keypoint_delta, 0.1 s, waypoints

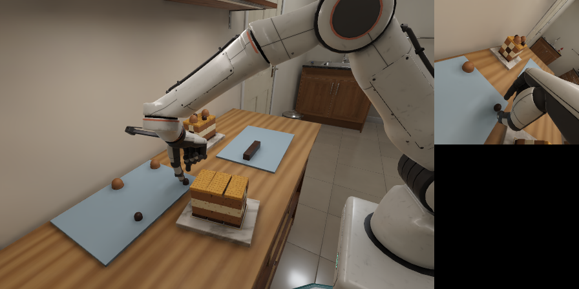R -117 443 627, 1 100 0, 28 -1 96, 20, tips 21 37 176, 22 95 178, 9 61 104, -14 57 93, -30 55 84. Base. Camera 509, 0 47 88, 100 1 0

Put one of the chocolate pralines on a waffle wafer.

R500501499503499505501499497t500501500i500498500m500500499r500500499l500500499 B500500500
